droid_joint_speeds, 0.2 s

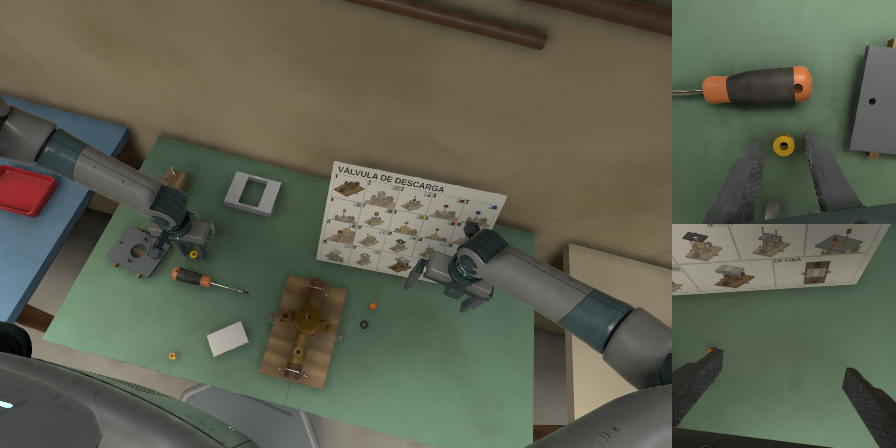R joints 86 53 -119 106 77 -60 58, 534 -337 149, 0 0 -100, 0 -100 0, 128. L joints 70 45 -123 109 55 -53 -88, 438 276 19, -1 0 -100, -21 98 0, 42. Torso joints 927. Base. Camera 165 -131 1037, 45 8 -89, 36 -93 10

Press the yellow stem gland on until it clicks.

[0.00, 0.00, 0.00, 0.00, 0.00, 0.00, 0.00, 0.00, 0.00, -0.01, 0.00, -0.01, 0.01, 0.00, -0.01, 0.67, 0.000, 0.000, 0.000, 0.00]
